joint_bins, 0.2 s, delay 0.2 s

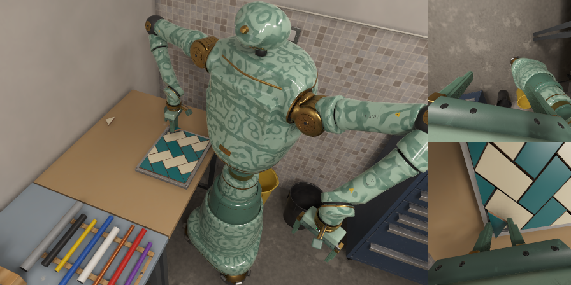R joints 7 93 -77 140 35 -57 -27, 109 -367 856, 1 -1 -100, 87 49 0, 33. L joints 1 126 -46 138 93 -37 46, 212 441 997, 0 0 -100, -1 -100 0, 110. Torso joints 407. Base. Camera 771 495 1808, -54 -48 -69, -72 69 8

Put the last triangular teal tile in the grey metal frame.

128 128 127 128 126 129 129 52 128 128 128 128 128 128 128 255 128 128 128 128
